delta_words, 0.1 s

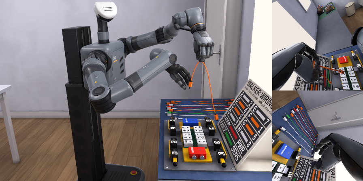R 228 370 1231, 55 81 -19, 35 -2 94, 30, tips 17 23 124, 26 70 125, 6 70 124, -15 70 121. L 278 230 1110, 0 100 -1, -30 1 96, 0, tips 17 -39 108, 24 -50 109, 6 -45 64, -14 -42 56. Base. Camera 623, -1 30 95, 100 5 0

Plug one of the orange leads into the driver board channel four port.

R right 10 up 5 away 47 tipnear 5 ccw 2 tipright 1t500500500i500500500m500500500r500500500 L left 2 up 18 away 25 tipleft 1t502489493i499510492m500500500r500500500 B500500500
